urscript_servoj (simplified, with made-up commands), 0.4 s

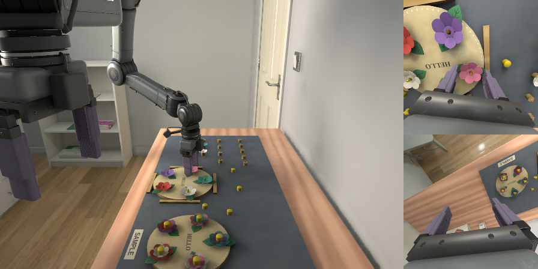R joints -24 102 9 126 -72 0 130, 326 -430 374, 0 0 -100, 0 100 0, 94. L joints -21 10 -13 98 -17 -75 30, 270 190 40, 0 0 -100, 5 100 0, 58. Torso joints 747. Base. Camera 580 -662 530, -28 89 -37, 96 29 -1
right: servoj([-0.4134, 1.7804, 0.1606, 2.2025, -1.2484, 0.0042, 2.2637])
right: rq_move(0)
left: servoj([-0.3646, 0.1748, -0.2343, 1.7136, -0.2993, -1.3092, 0.5209])
left: rq_move(99)
set_torso([0.747])
set_base([0.000, 0.000, 0.0000])

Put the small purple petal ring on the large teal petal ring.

left: servoj([-0.3723, 0.1693, -0.2244, 1.7358, -0.3069, -1.3264, 0.5188])
set_base([0.000, 0.000, 0.0001])
